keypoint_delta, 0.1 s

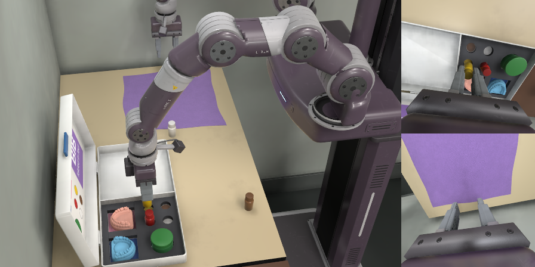R -107 977 1484, -1 100 0, -99 -1 -14, 44. L -133 1012 901, 0 100 0, 16 0 -99, 20. Base. Camera 1088, 0 67 74, 100 0 0

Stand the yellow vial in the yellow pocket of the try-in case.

R500500500 L501507500499500505501500497 B500500500
